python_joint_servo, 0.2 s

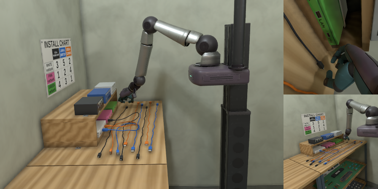R joints 26 69 -4 93 20 -31 -53, 543 -326 38, -6 -57 -82, 99 -11 0, 11, tips 17 28 106, 18 66 108, 7 43 74, -10 40 66, -21 39 59. Torso joints 848. Base. Camera 341 1432 496, 5 -97 -22, -100 -4 -5
arm.servo_j([0.450, 1.202, -0.062, 1.629, 0.350, -0.547, -0.926])
arm.gripper.move(0.011)
arm.move_thumb(0.017, 0.028, 0.106)
arm.move_index(0.018, 0.066, 0.108)
arm.move_middle(0.007, 0.043, 0.074)
arm.move_ring(-0.010, 0.040, 0.066)
arm.move_little(-0.021, 0.039, 0.059)
torso.move(0.848)
base.move(0.000, 0.000, 0.000)

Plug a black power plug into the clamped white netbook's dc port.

arm.servo_j([0.442, 1.259, -0.065, 1.581, 0.367, -0.554, -0.922])
arm.gripper.move(0.012)
arm.move_thumb(0.018, 0.028, 0.106)
